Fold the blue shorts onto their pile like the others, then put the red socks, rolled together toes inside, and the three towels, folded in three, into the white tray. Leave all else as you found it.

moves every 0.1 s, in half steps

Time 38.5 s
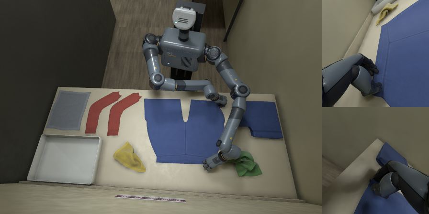C567 R602794379501600500599499489000t517541622i524558624m506559625r487552621e489730391 L572794275504600502586495551032t517477623i526430624m506426624r485426621e615730368

Li501493501
Rt504530484 Lt500502500
Li501493501
Lt500498500i500496501r500503500
L500514500i500498501
Lt500493499i500501500m500502500r501506500
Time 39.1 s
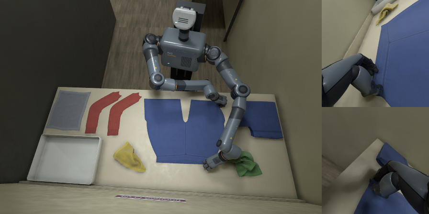C567 R602794379501600500599499489000t517542622i524558624m506559625r487552621e489730391 L572794275504600502586495551037t517480624i526428624m506425624r485426621e615730368

Lt501489498i500503500m500503499
Lt501486497i500506499m500504499r500504500
Lt502483496i499509499m500506499r500503500
L503512500t501484495i499510498m500506499r500503500
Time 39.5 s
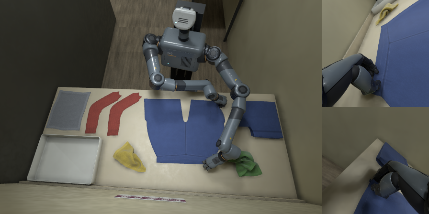C567 R602794379501600500599499489000t517542622i524558624m506559625r487552621e489730391 L572794275504600502586495551021t518468622i525432623m506429624r485431621e615730368

L503512500t501486495i499510498m500506499r500503500
Lt501491497m500505499r500504500
L503510500t500497500m500504500r500504500
L501510499t500502502i500501501r500504500
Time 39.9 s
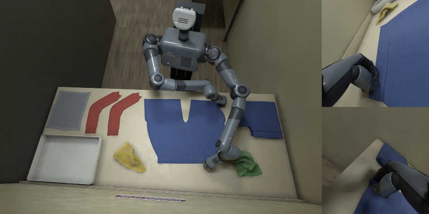C567 R602794379501600500599499489000t517542622i524558624m506559625r487552621e489730391 L572794275504600503586495551000t519453617i525442621m506437622r486436621e614731368

Lt499505503i500500501m500501501r500504500
L503512500t499507503i500498502
Lt499507503r500503500
Lt500506502i500497502m500499501
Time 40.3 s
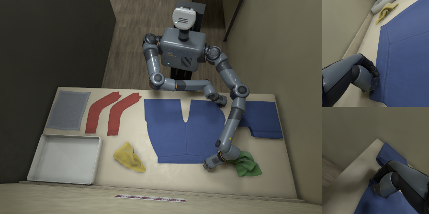C567 R602794379501600500599499489000t517542622i524558624m506559625r487552621e489730391 L571794275504600503586495551003t518460621i524443622m506438623r486441621e614731368

Lt500506502i500496502r500499500
L503514500t499508502i500495502m500500501r500497500
Lt499503502m500498501r500501500
Lt500498500i500497501m500499500
L503514500t500496499i500498501m500500501
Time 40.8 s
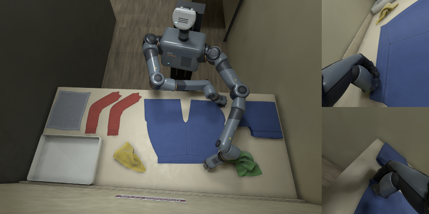C567 R602794379501600500599499489000t517542622i524558624m506559625r487552621e489730391 L571794275504600503586495551006t518462622i524443623m506438624r486441621e614731368

L501514499t500494498i500500501m500501500
Lt501488496i500504499m500503499r500501500
Lt502481492i499508497m500505498
L503512500t503476488i499512495m500507497r500501500
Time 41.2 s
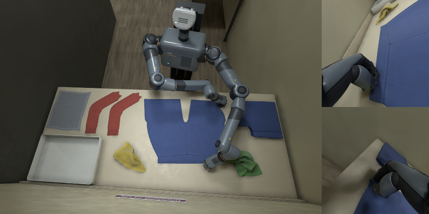C567 R602794379501600500599499489000t517542622i524558624m506559625r487552621e489730391 L571794275504600503586495551000t517454620i524445622m506441623r486442621e614731368

L503512500i499513495m500507498r500501500
L501512499t505480488r500501500
Lt505480489i499515494m500505498r500502500
Lt505479489m500506498r500502500
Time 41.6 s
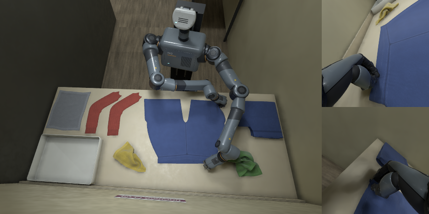C567 R602794379501600500599499489000t517542622i524558624m506559625r487552621e489730391 L571794275504600503586495551000t515450618i524446622m506444622r487444621e613731368

hold
L503514500t506479488i499515493r500502500
Li499516493m500507497
Lt506478488
hold
Lr500501500
Lt506478487
L500504497500500500500m500507497
L501504499
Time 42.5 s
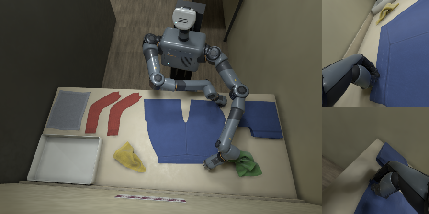C567 R602795379501600500599499489000t517542622i524558624m506559625r487552621e489730391 L571794275504600503586495551000t515450619i524445623m506444623r487447621e613731368

L503506500501500499500t506479488
L503500500t505487494i499512496m500505498r500499500
L503494500t503504501i500502499m500500501r500496500
L501490501t501514504i500497501m500497501r499494500
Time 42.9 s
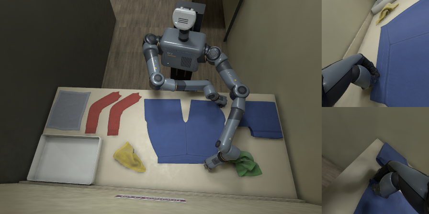C567 R602795379501600500599499489000t517542622i524558624m506559625r487552621e489730391 L571793275505600503586494551000t516453620i524444624m506444624r487445621e614730368

L500488500499494499500t501514504i500495501m500496501r499494500
L500492500500486500500t501514503i501493501m500494501r499493500
L501498501500480500500t500507501i500496500m500497500r500497500
L504502504500478500500t500509500i501493500m500493500r499493500
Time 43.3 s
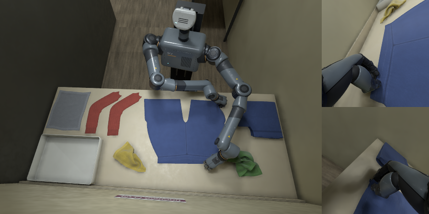C567 R602795379501600500599499489000t517542622i524558624m506559625r487552621e489730391 L571792275505600504579494561013t517468624i525438624m506439624r486438621e617729369

L505500506499478501500t500503500i500498500m500498500r500498500
L507500505499478501500t500507500i501494500m500493500r499494500
L508500506500476500500t500502500i500498500m500497500r500498500
L508502509500476500500t500507500i501493500m500492500r499493500
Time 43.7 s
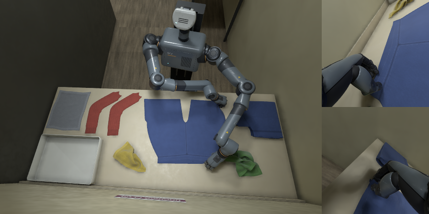C567 R602795379501600500599499489000t517542622i524558624m506559625r487552621e489730391 L573792276504600504569495572024t517474624i525433624m506433624r486433621e622727372

L509500510499478501500t500502500i500498500m500498500r500497500
L512500511500478500500t500507500i501493500m500494500r499493500
L512500511500478500500t500503500i500498500m500498500r500498500e516484515
L509500510500480500500t500507500i501493500m500493500r499493500e515486511
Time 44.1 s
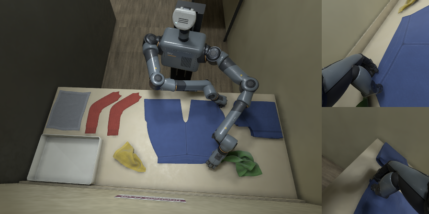C567 R602795379501600500599499489000t517542622i524558624m506559625r487552621e489730391 L575792278503600504556495583036t517479624i526427624m506427625r485427621e626724375

L512500511500482500500t500502500i500498500m500498500r500498500e515486514
L512502511500482500500t500507500i501493500m500494500r499494500e515490514
L512500511500484500500t500503500i500498500m500498500r500498500
L512500511500484500500t500507500i501493500m500493500r499493500
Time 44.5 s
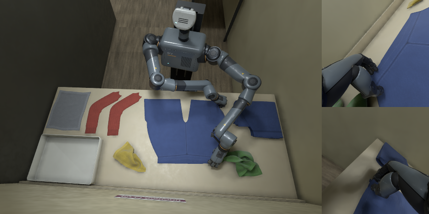C567 R602794379501600500599499489000t517542622i524558624m506559625r487552621e489730391 L578791281502600504544495590047t517485624i526422624m506422625r485421621e629722378

L511502512499484501500t500502500i500498500m500498500r500498500
L511500512499484501500t500507500i501494500m500494500r499494500
L512500511500486500500t500502500i500498500m500498500r500498500
L510502508501490499500t500507500i501493500m500493500r499493500
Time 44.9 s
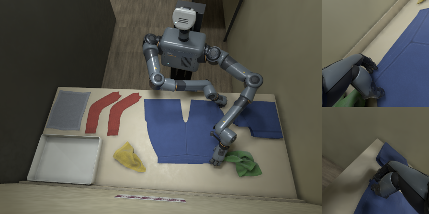C567 R602795379501600500599499489000t517542622i524558624m506559625r487552621e489730391 L580791283501600504532496595058t517490624i527416625m506416625r484416621e632721380

L505502506500492500500t500507500i501493500m500493500r499493500
L503502503500496500500
Lm500497500
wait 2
L500502500
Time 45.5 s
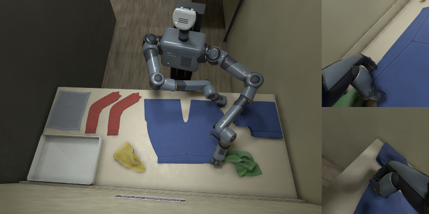C567 R602795379501600500599499489000t517542622i524558624m506559625r487552621e489730391 L581792284501600504530496595071t516497624i528410625m506409625r483409621e633721381

L500512500
L500520500
L500518500
L500516500
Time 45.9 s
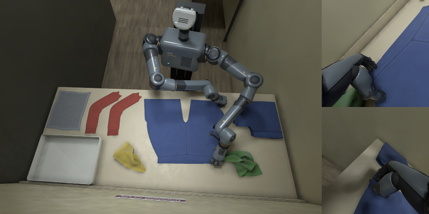C567 R602794379501600500599499489000t517542622i524558624m506559625r487552621e489730391 L581793284501600503530497595071t516497624i528410625m506410624r483409621e633722381

hold
L501514501m500498501
Lm500497501
L501512501
Li500499501
Lm500497501
Li500499500
Li500498500m500497501
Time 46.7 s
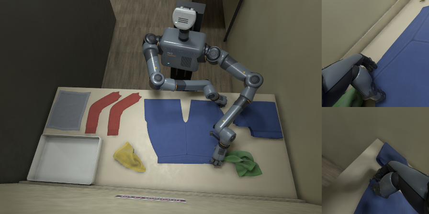C567 R602794379501600500599499489000t517542622i524558624m506559625r487552621e489730391 L581793284501600502530498595071t516497624i528409625m506410625r483409621e633722381

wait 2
Li500499499m500497500
hold
Lm500497500
hold
Li500501500m500499501r500502500
Lt501495500i500504500m500501500r501506500
Lt500498500m500503501r500502500
